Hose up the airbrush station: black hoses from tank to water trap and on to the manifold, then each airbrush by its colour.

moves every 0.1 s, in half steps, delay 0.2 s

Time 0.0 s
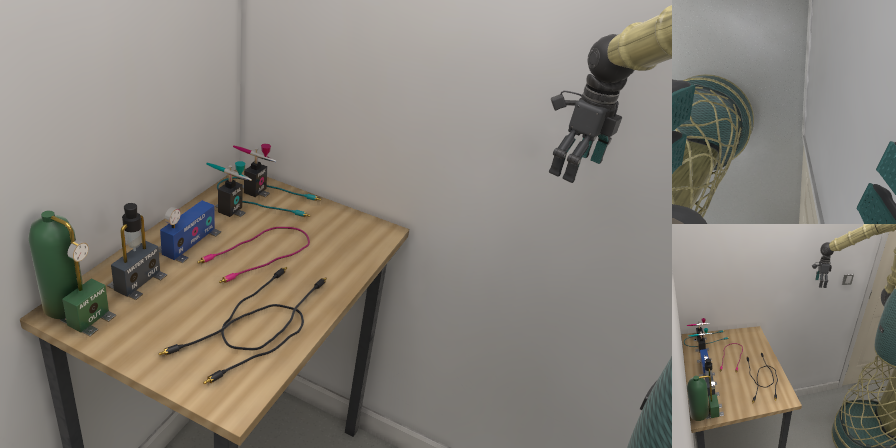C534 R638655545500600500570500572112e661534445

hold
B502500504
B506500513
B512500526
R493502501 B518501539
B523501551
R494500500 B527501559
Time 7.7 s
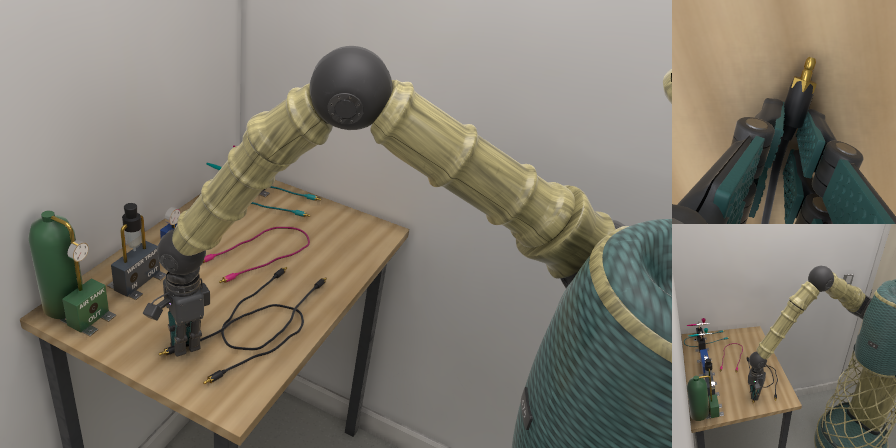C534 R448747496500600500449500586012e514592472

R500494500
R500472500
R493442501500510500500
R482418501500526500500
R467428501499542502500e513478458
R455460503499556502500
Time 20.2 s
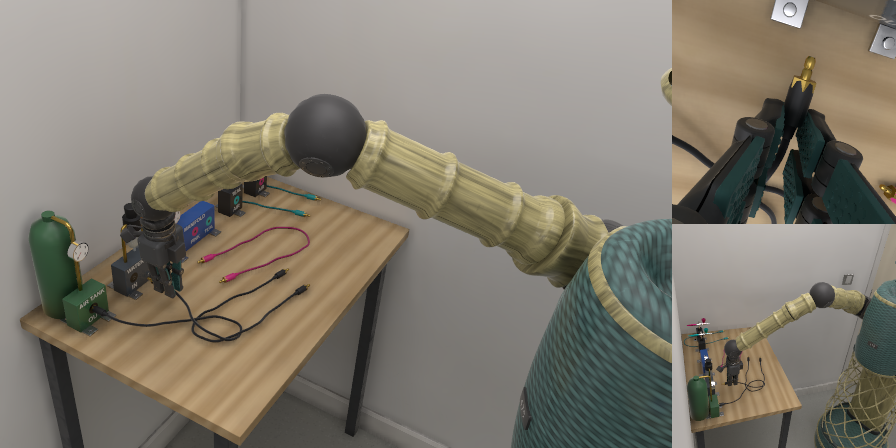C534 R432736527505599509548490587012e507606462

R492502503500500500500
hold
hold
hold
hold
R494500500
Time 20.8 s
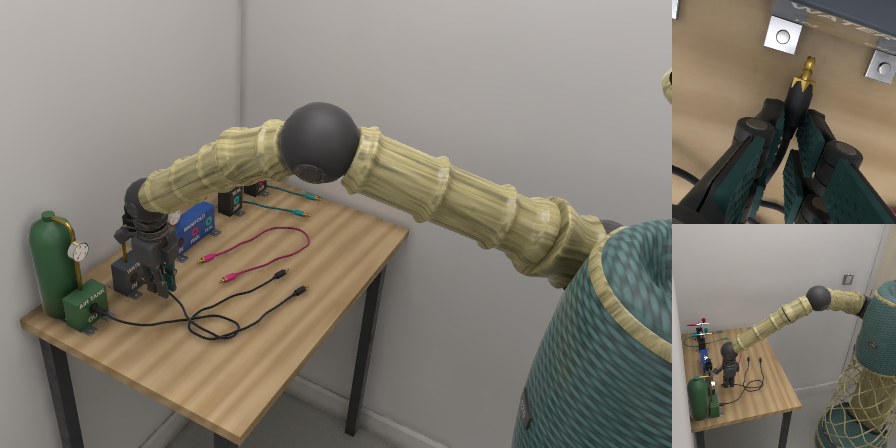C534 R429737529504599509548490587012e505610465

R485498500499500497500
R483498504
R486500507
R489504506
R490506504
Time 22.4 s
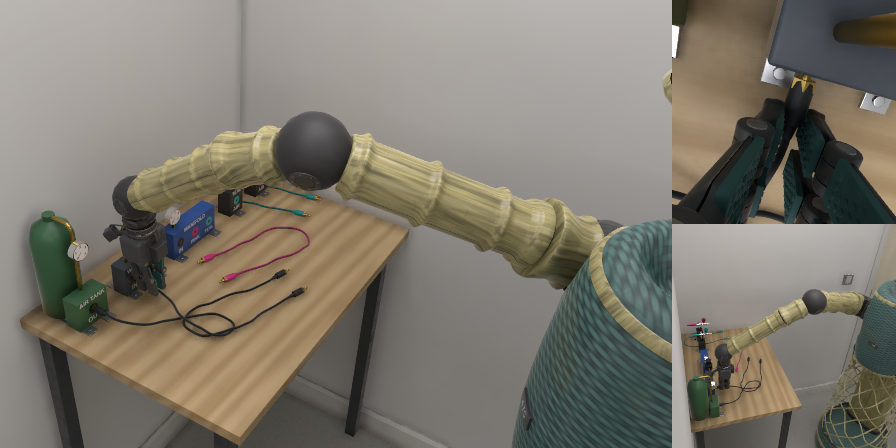C534 R423738531505599509548490587012e503616469

R481500509525498491500
R482500508529500488500
R485500505529500488500e487560443
R485502505526498494500e491550449
R486502507523496497500
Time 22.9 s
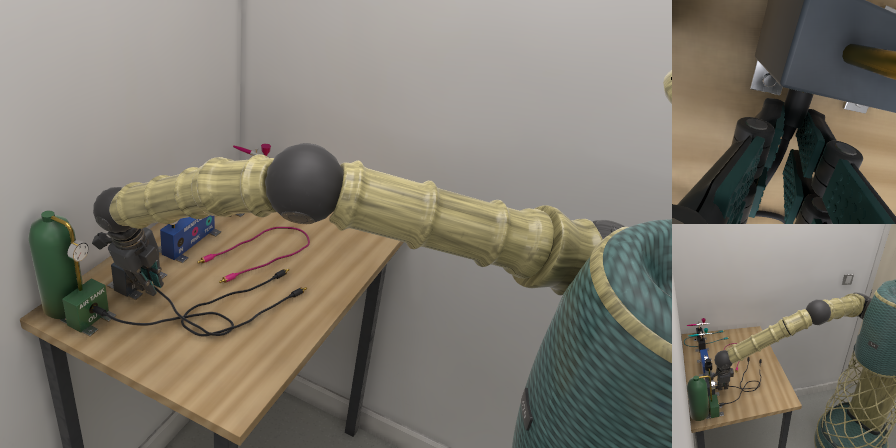C534 R421738531515595526546470583012e501625460

R486500507513498495500
R486498507507500494500
R496500505503500499500
R503500499
R505500498
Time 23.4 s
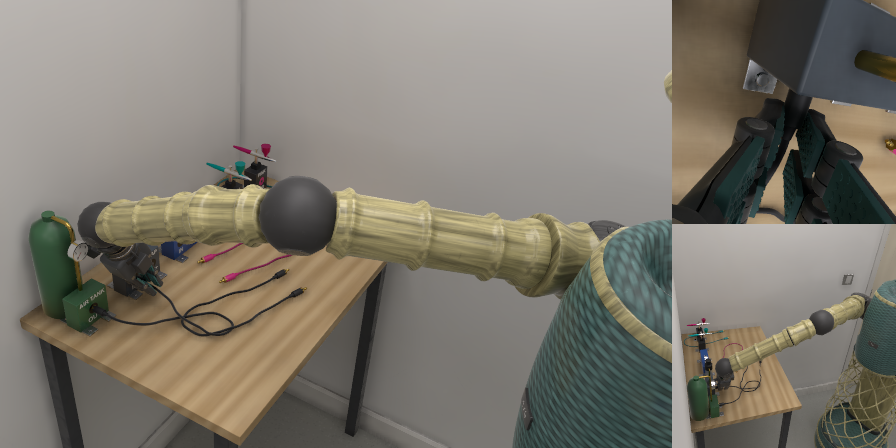C534 R421738531522590538543456579012e499634452

hold
hold
R503500497498500499538
hold
hold
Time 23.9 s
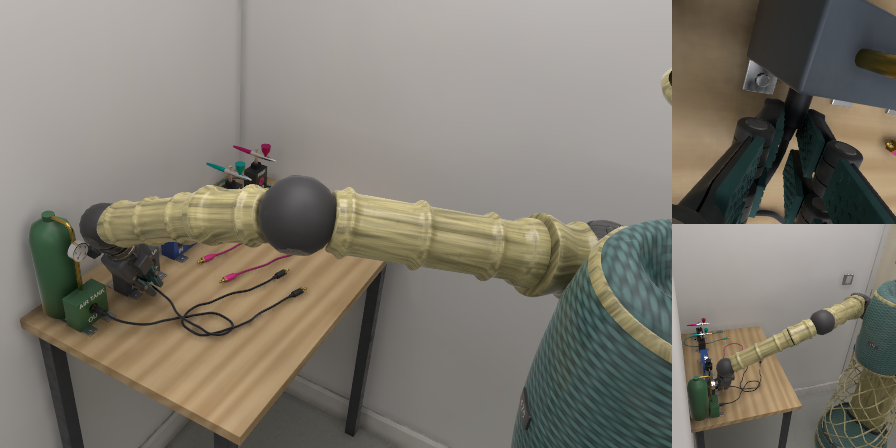C534 R421739531521590538543457579013e499633451

hold
hold
hold
R516488487e508474486
R531476472e515444480
R547458455500504500500e526412480
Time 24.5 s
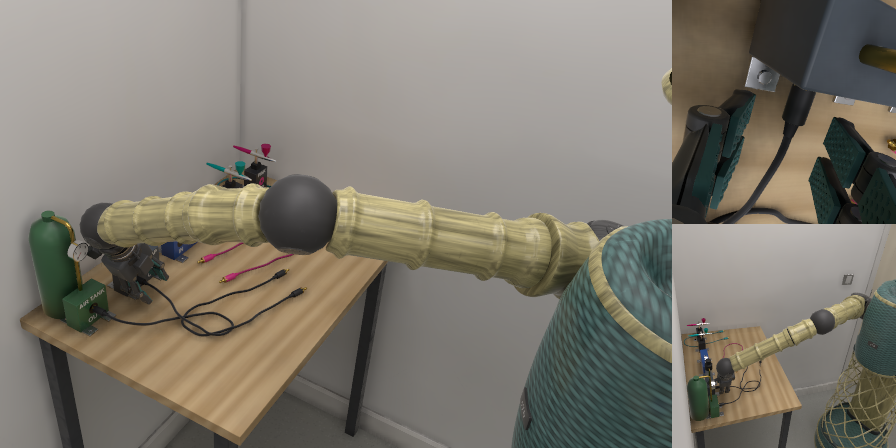C534 R421739531521590537543457579050e500633451

R561448452499510502500e534392492
R569446479494528504500e534390527
R575452512489548506500e529412549
R573458533488560508500e524432551
R572462536487562510500e522444546
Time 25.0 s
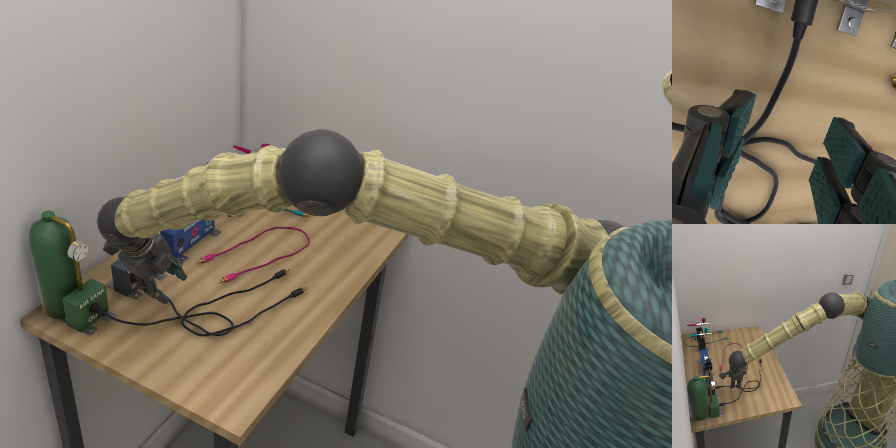C534 R435728522523591534551459575050e507610449

R569464537489562511500e523448544
R571470538493562512500
R570482540495562513500
R568490539494562515500
R568500539496560516500
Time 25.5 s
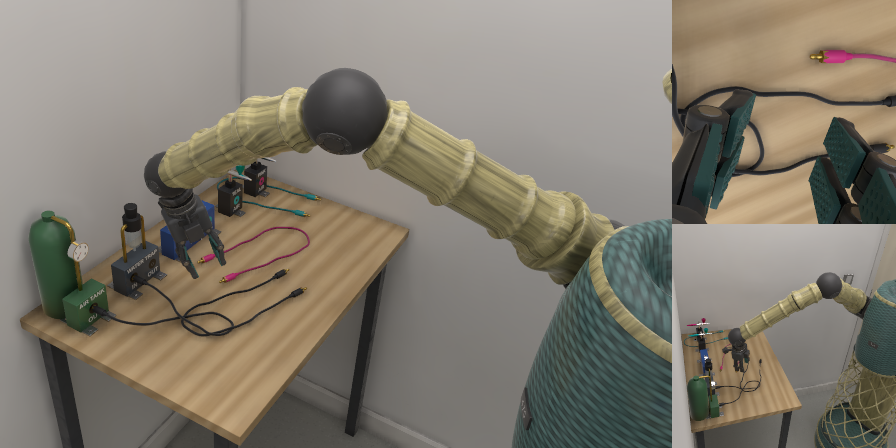C534 R454719531525596512588472538050e513594460

R568508539498560514500
R568520539501560513500
R566528538503560514500e510488524
R565532536505558513500
R563532535506556511500
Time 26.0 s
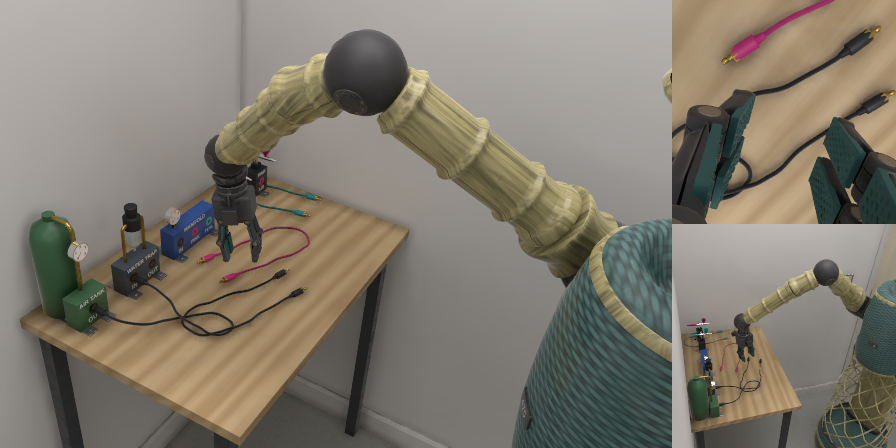C534 R472720542513599497598486484050e519584471

R554528531506548511500
R543524527505538509500
R532516518505528504500
R520510510504518502500
R509504504
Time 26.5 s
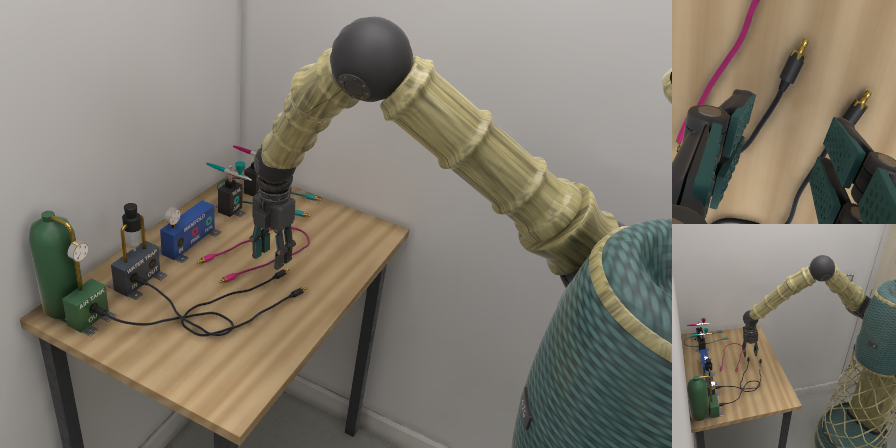C534 R488728552501600499580498440050e521582478

hold
R500500500500500500500
hold
R498504499500500500480
R492524503500504500500
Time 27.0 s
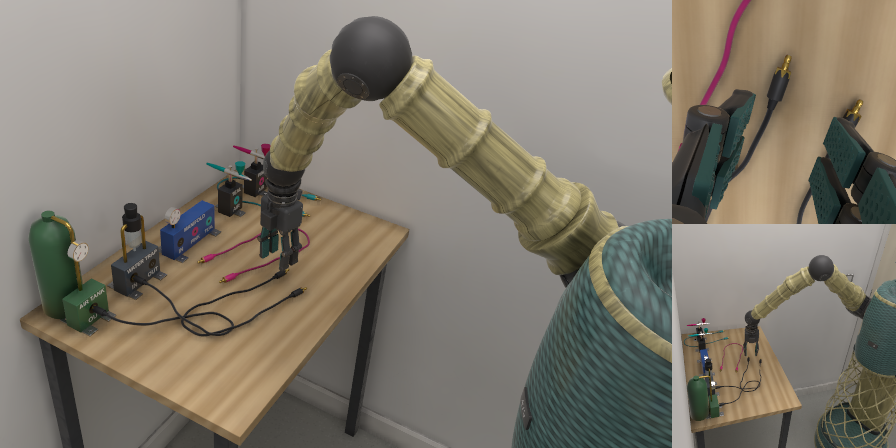C534 R490729553500600500575500433050e521583478

R486550507500506500500
R484568506500506500500
R489570506500506500500e473550523
R495554502e480538518
R498534499e490522513
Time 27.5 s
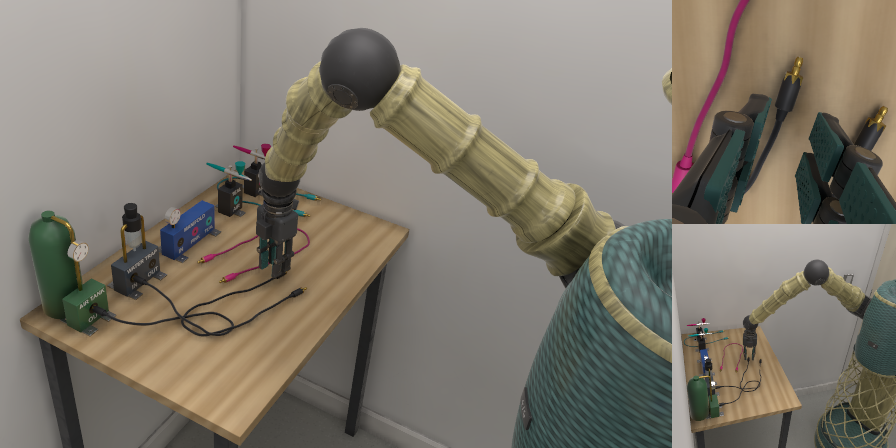C534 R488739554500600500572500431030e517589482

R501514498e497508507
R501510498
hold
hold
R500510500500500500490
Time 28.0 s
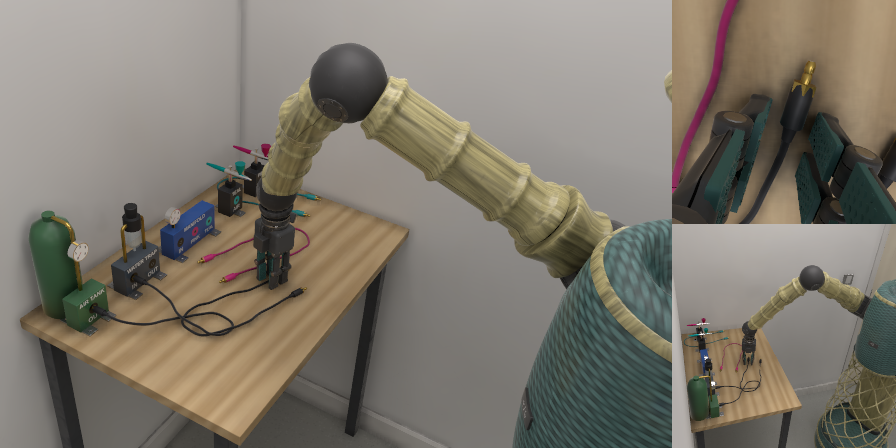C534 R487746555500600500571500430030e514595484

R500510500500500500490
R500510500499500502473
hold
R500510500500500500500
hold
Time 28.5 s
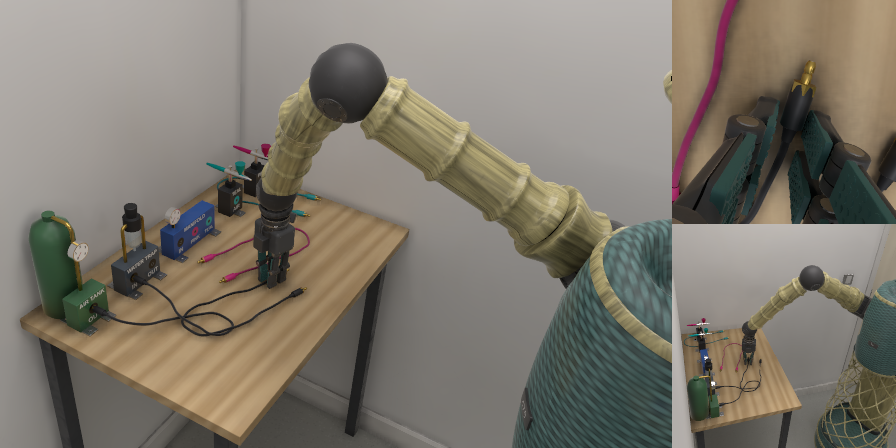C534 R487746555500600500571500430020e514595485

hold
hold
R497496501
R497472501
R493438497499490502500
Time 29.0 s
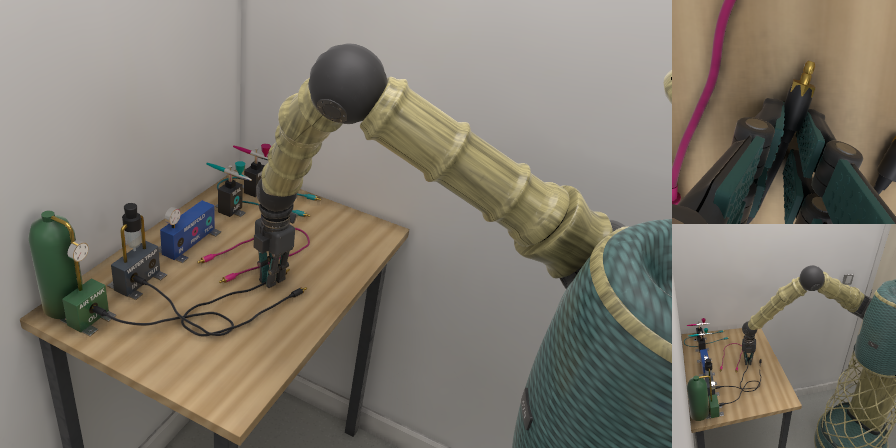C534 R487746555500600500571500430012e514595484

R480408490502472501500
R466410482502456501500
R453438478501442503500e524462484
R446462480501434503500e520472500
R445468481501432503500e520476510
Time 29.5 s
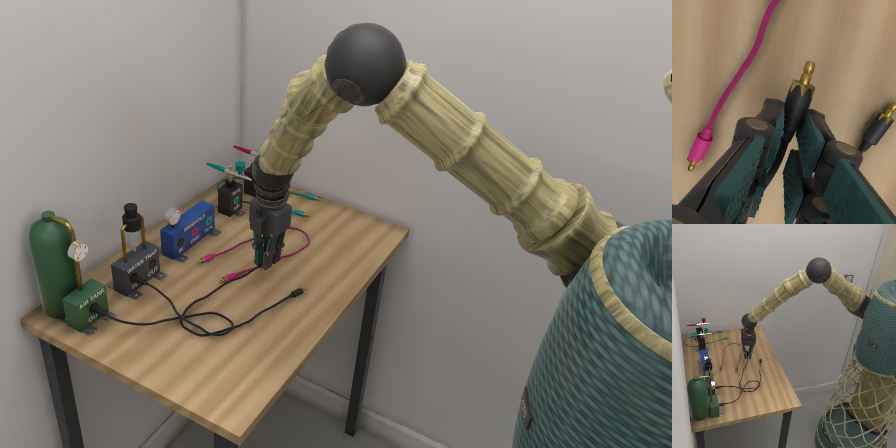C534 R483730553499600501583501444012e519584479

R446470478500432504500e519478521
R446478478500432504500
R446488480500434504500
R446498480498434506500
R448504480498432506500
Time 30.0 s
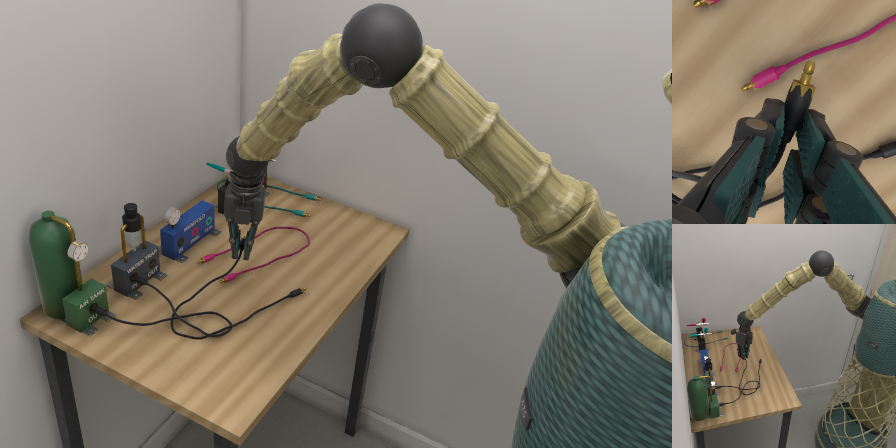C534 R469722547496600500600504504012e524579482

R449510481498432504500
R448516479498432504500
R446522478498434504500
R448530485497440503500e485538541
R448542496497450503500
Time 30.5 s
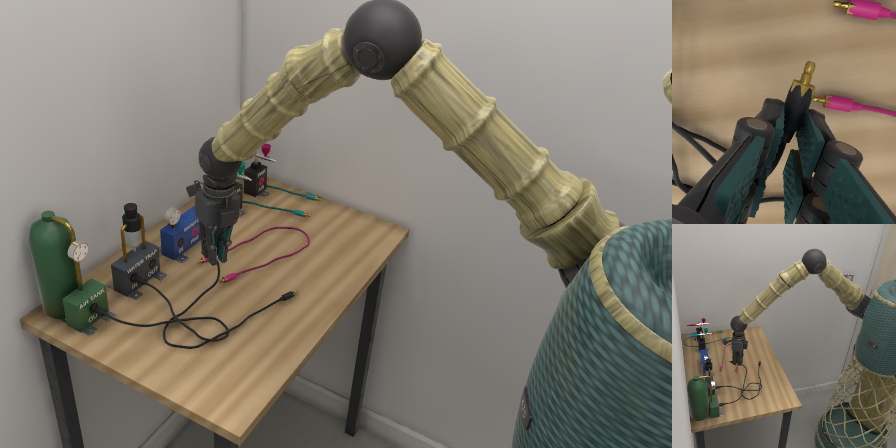C534 R454723542495600495577507563012e525581494

R448550505498466504500
R455552514499484502500
R463538517
R472518514
R484504508
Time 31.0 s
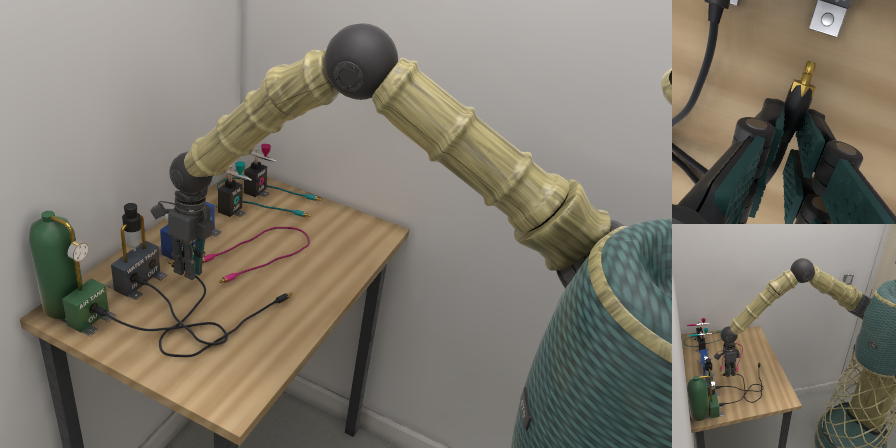C534 R440735541496600491547510588012e519595503

R494498504
hold
hold
hold
R491498496
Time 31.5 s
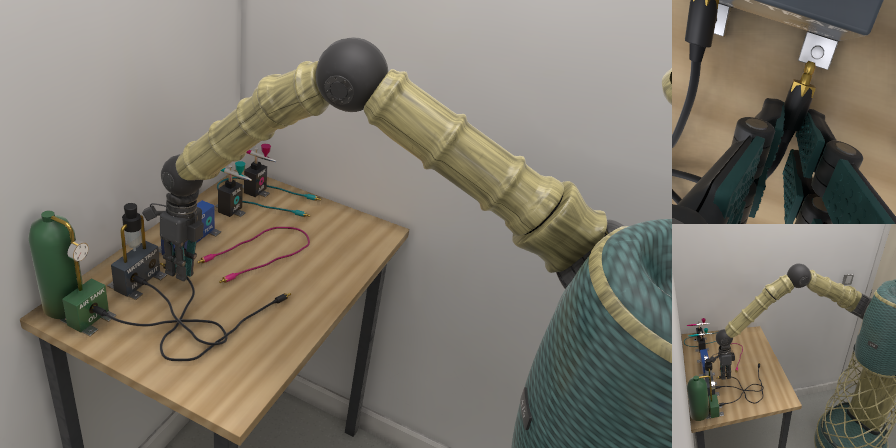C534 R436737543496599491547510588012e516600505

R484498496
R484498498
R488498504
R490502504
R490506504
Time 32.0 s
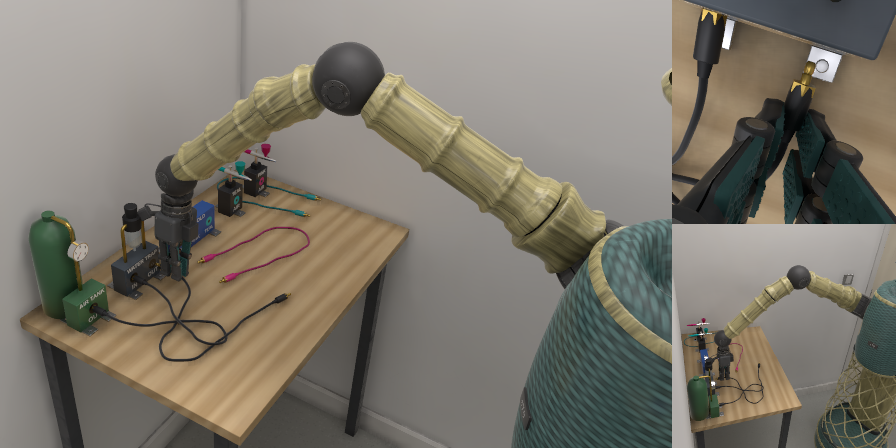C534 R433737543496600491547510588012e515601504

R490504502
R490500502
R492498503501500503500
R491498505
R491498505
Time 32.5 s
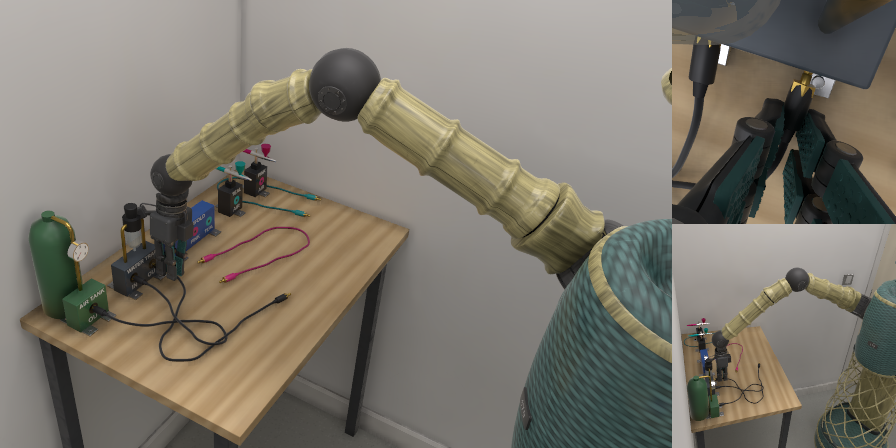C534 R430738544496599491547510587012e514604505

hold
hold
R489498506498500504500
R483498510493500506500
R484500513486500512500
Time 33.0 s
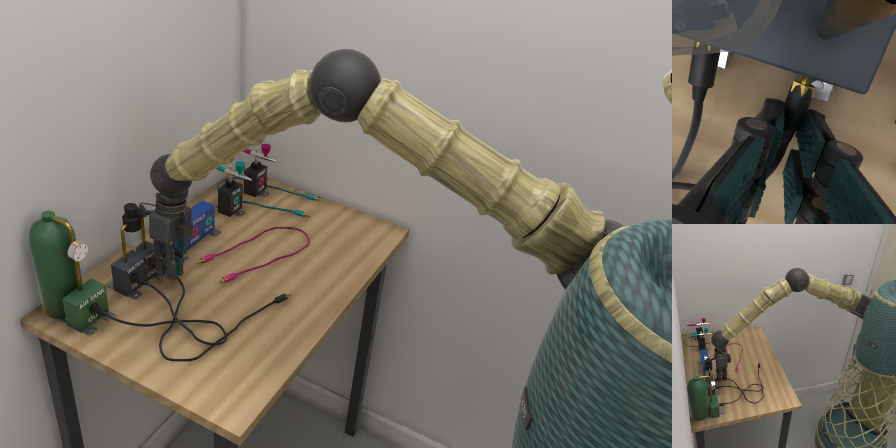C534 R430738544495599491547510588012e514605505

R483500515480502518500
R483500515477502519500
R483500515477504519500
R483500515480504518500
R483498515484504517500
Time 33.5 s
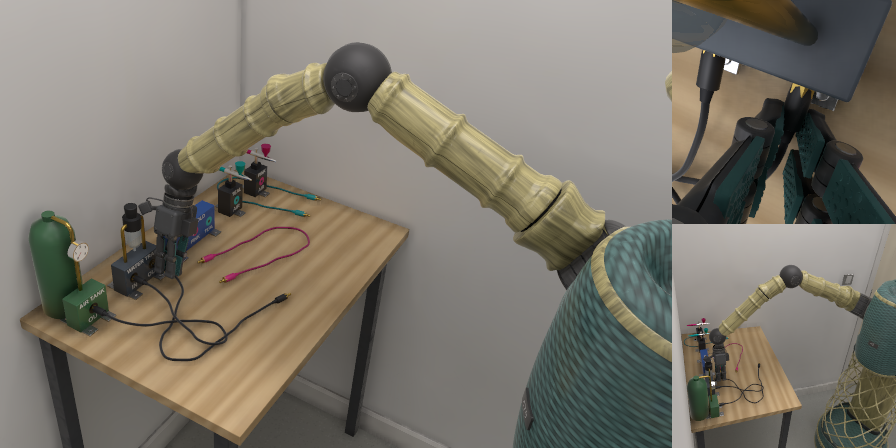C534 R429739545487595473544530584012e519607520

R483496515489504511500
R485494511494502504500
R493496506499502502500
R500498500
R502498501
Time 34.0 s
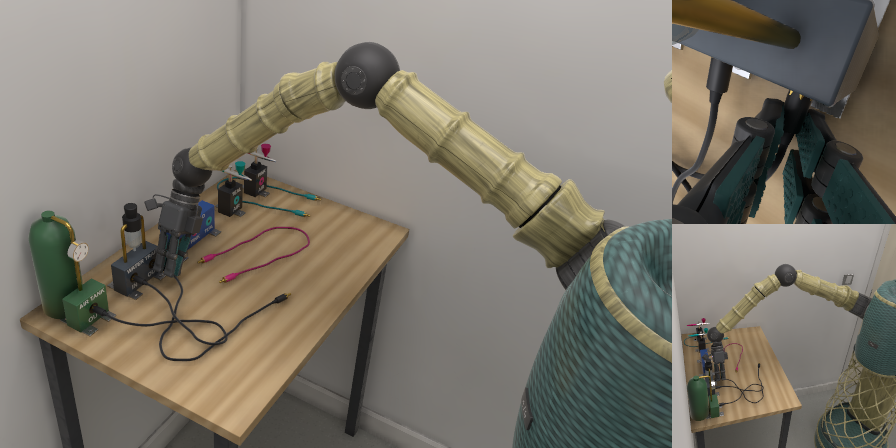C534 R429739546481590460542544579012e525610532

hold
hold
R494496504504502502500
R488496508508504501500
R484496508517504496500
R481496509525502491500
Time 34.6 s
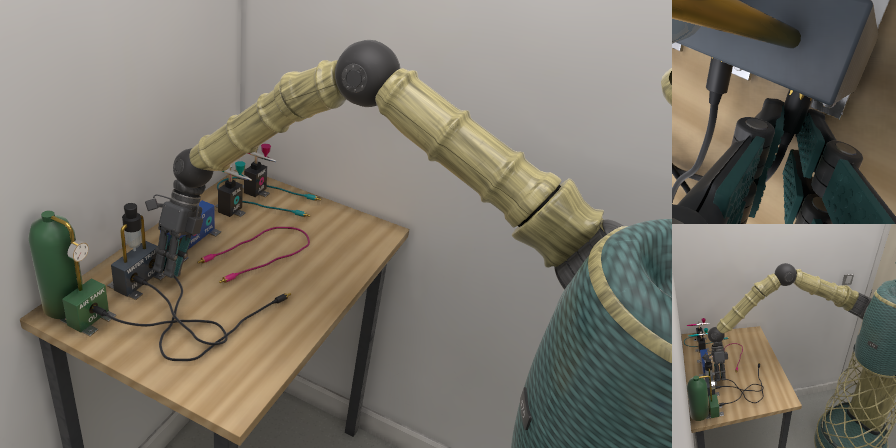C534 R429739546480590461542543580012e525609532

R482496508530502491500
R482498508531502493500
R482496508528502490500e462498415
R484494506523500486500
R493496501515500491500
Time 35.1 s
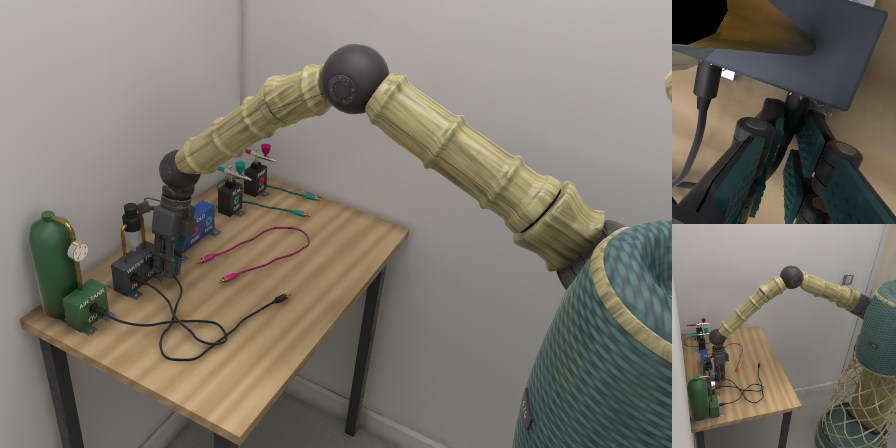C534 R428739546489597480546523586012e518607516

R503498497
R507498499
hold
hold
R506496496500500500538
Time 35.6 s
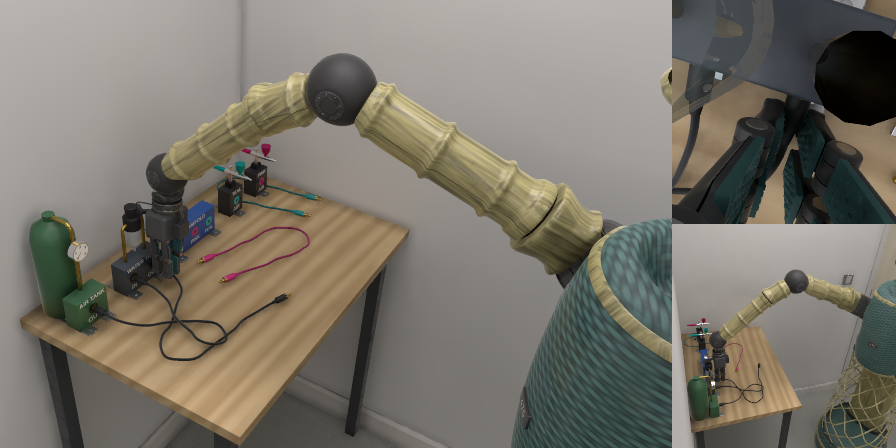C534 R428739546496599491547510588012e513606505

hold
R503496497
hold
hold
R500500500
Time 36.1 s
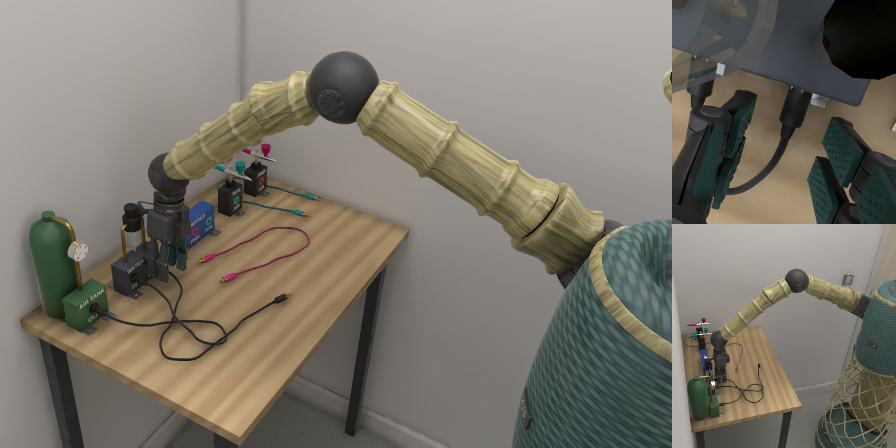C534 R429738545496599491547510588051e514606505

hold
hold
hold
R520488489
R543472479
R564450470502506501500
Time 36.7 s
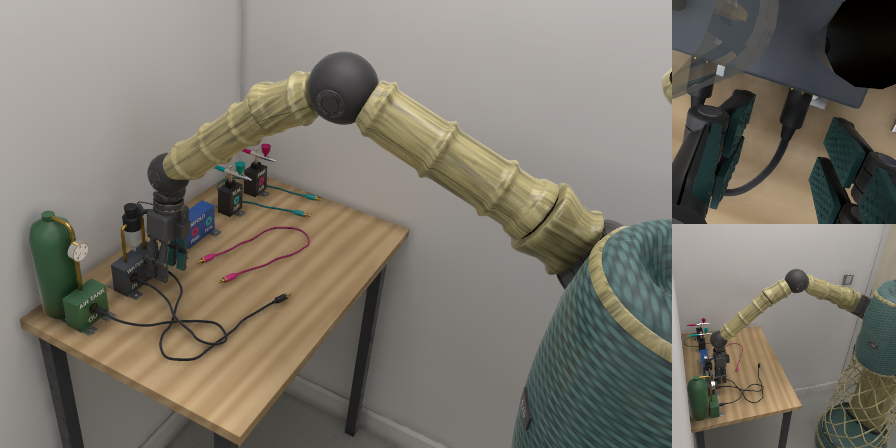C534 R428738545496599491547510588050e514606505

R579442466501516498500
R579448472501536498500
R570460482502558496500
R567470489502568496500e515450428
R566474488502570496500e512460425
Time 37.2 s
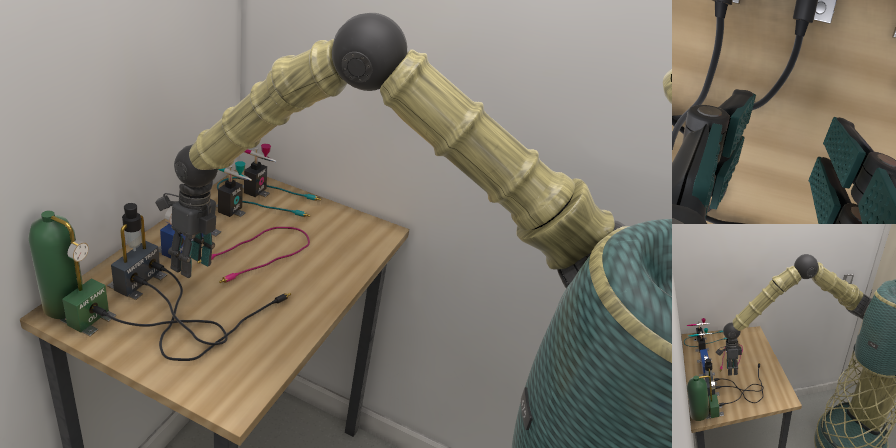C534 R445727539494600492559510580050e523586499

R566478488502570494500
R564484487500570494500
R563494489500570496500
R562502491500570496500
R567512491500570494500
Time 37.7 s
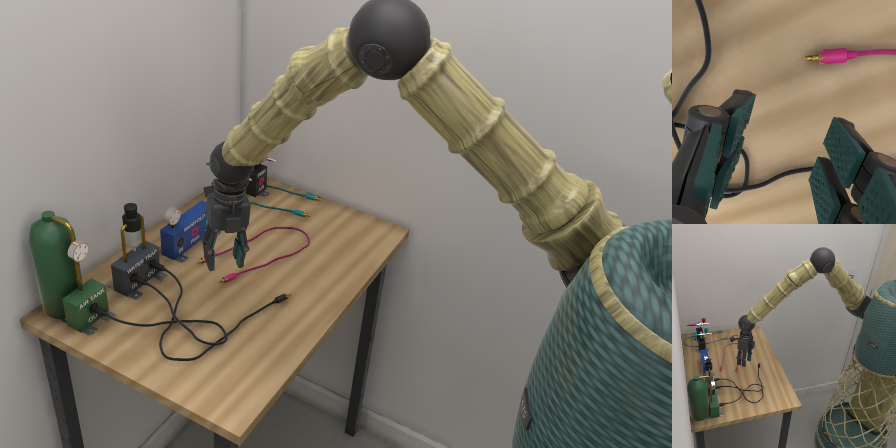C534 R463720536494600498596506528050e526575481

R566518488500568494500
R564524487500568496500
R560528490498566495500e486518462
R555526493497558497500e484518470
R544520492499546497500
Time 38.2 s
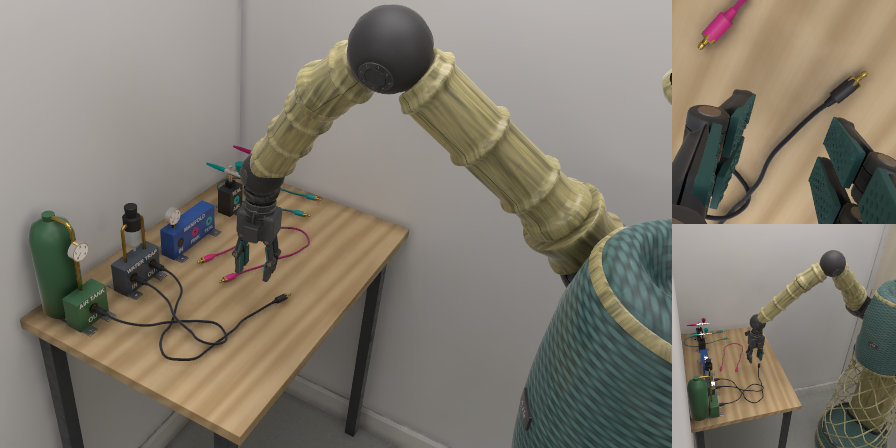C534 R481724533497600501593503464050e525575467

R533514494499532497500
R519510495499520497500
hold
R503500499500502500500
hold
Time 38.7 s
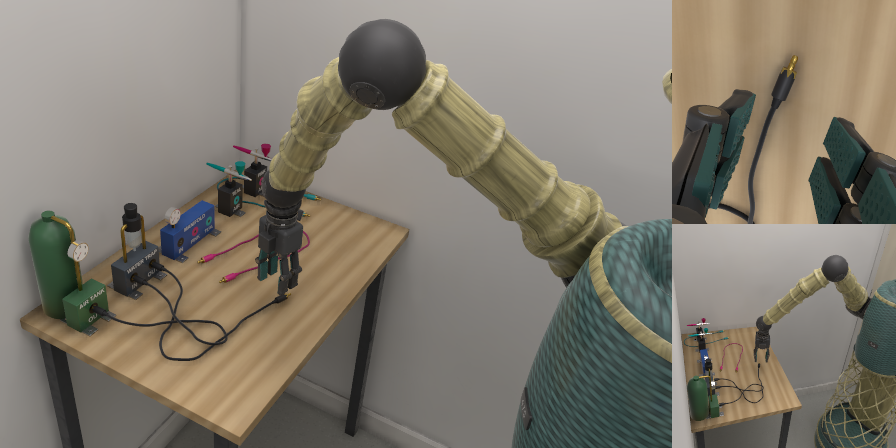C534 R492729532500600500572500431050e523579462

hold
R492526503500506500480
R484554506500510500500
R484572506500510500500
R487570505500508500500
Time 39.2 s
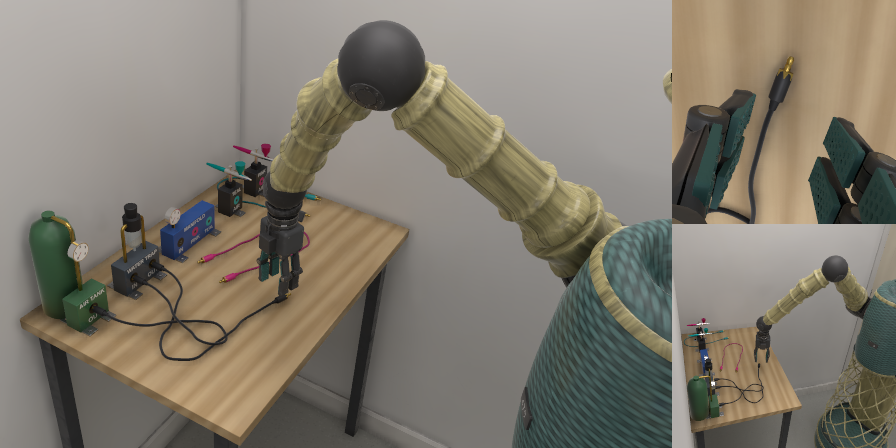C534 R491731532500600500570500429046e522580463

R495554502
R498534499
R501514498
R501508498
hold
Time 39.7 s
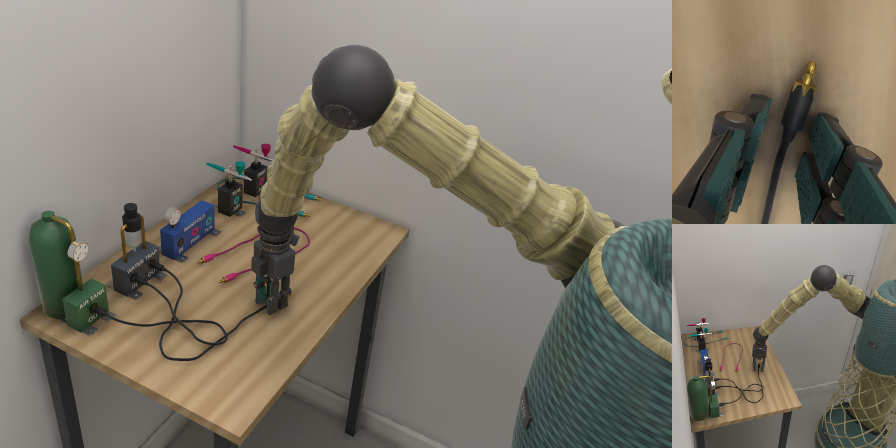C534 R489746533500600500566500425030e515590469

hold
R501508498500500500490
R501508498500500500490
R501508498499500502490
R500508500500500500490
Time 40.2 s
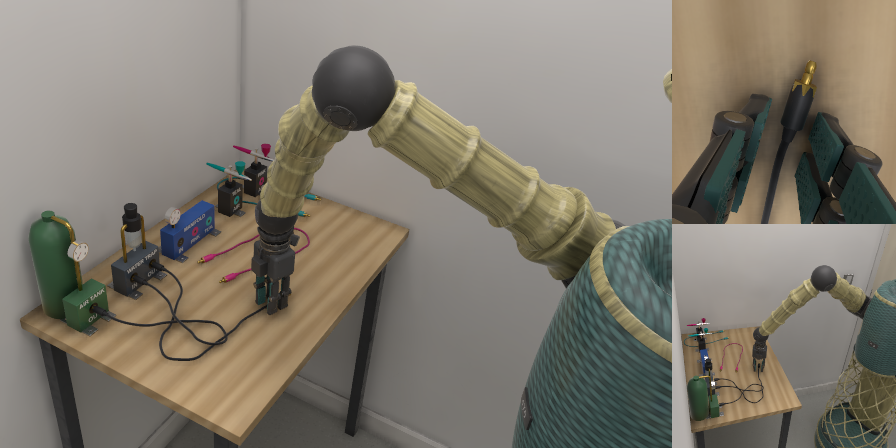C534 R489746533500600500566500425030e515590469

R500508500500500500490
R500506500500500500487
hold
hold
hold
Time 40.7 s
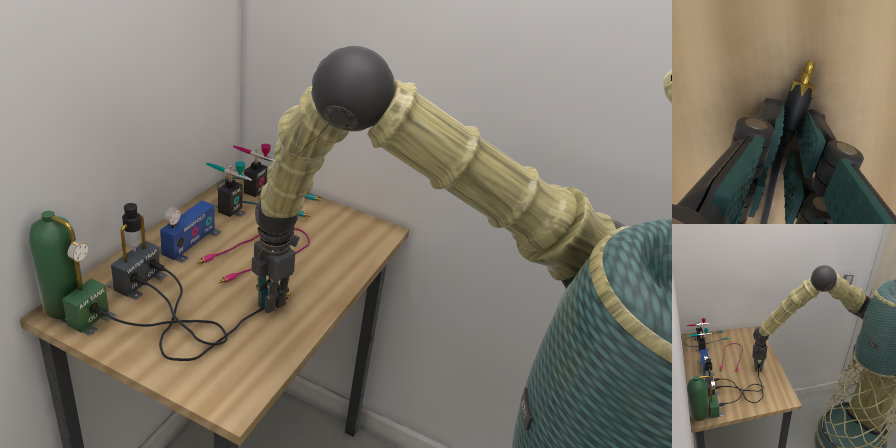C534 R489746533500600500566500425013e515591469

hold
R500492500
R500468500e511482483
R493436506499488502500e521466476
R484410513500470500500e530452480
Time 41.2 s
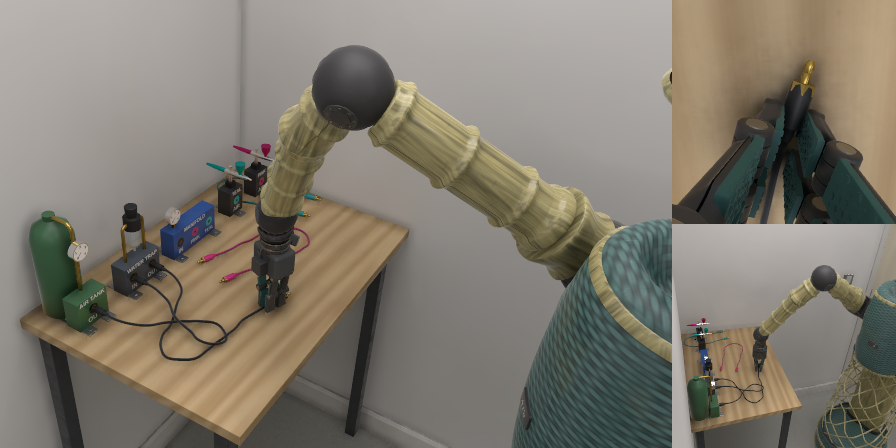C534 R489745533500600500566500425012e515590469

R474416522500452500500e530456500
R464442529500440500500e523470523
R460466533500434500500
R458472533500430500500
R461476531502430501500
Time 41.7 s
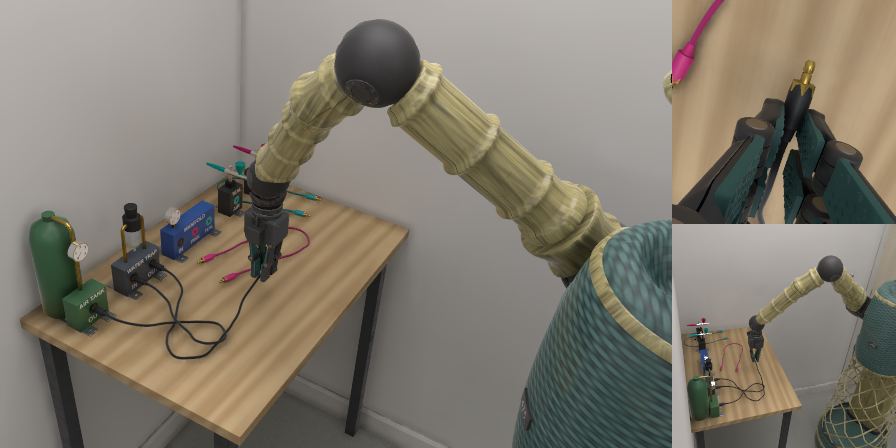C534 R482727538500600500589500455012e522580468

R461480531502432501500
R460488533500430500500
R460496533500430500500
R461504536499432502500
R462510534499432502500
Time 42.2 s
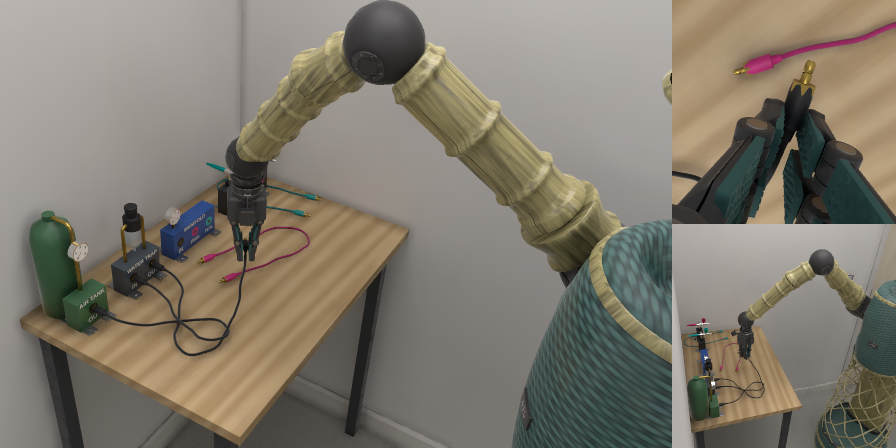C534 R471722547501600500598499520012e525578482

R462514534502430501500e499522560
R462518534502430501500e498526558
R460526533502436501500e494534560
R458538534499446502500e489548558
R454546533499462502500e480558548
